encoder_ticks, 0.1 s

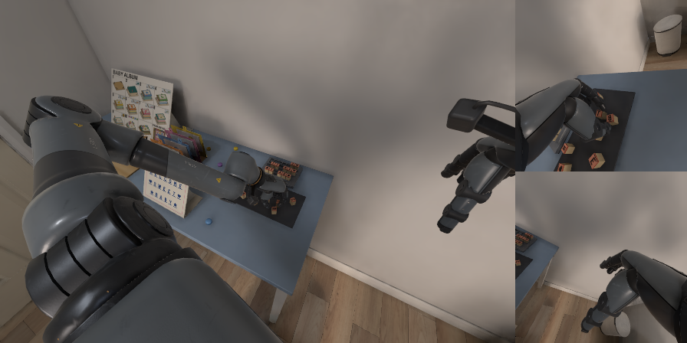R joints 94 67 -55 120 -99 94 -107, 440 -53 382, 0 0 -100, 100 0 0, 96, tips 17 -13 122, 29 106 123, 6 107 125, -18 107 121. L joints 19 96 -59 131 35 -25 46, 451 270 55, -1 0 -100, -88 48 1, 11, tips 17 -27 123, 25 -66 124, 6 -44 74, -13 -40 67. Torso joints 665. Camera 111 52 621, 53 45 -72, 65 -76 0
3115,2813,1419,3416,921,3120,831,96,17,-13,122,29,106,123,6,107,125,-18,107,121,2268,3138,1381,3541,2451,1768,2573,11,17,-27,123,25,-66,124,6,-44,74,-13,-40,67,665

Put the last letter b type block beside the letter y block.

3115,2813,1419,3416,921,3120,831,96,17,-13,122,29,106,124,6,107,125,-18,107,121,2261,3104,1374,3517,2433,1767,2562,11,17,-27,123,25,-66,124,6,-44,74,-13,-40,67,665
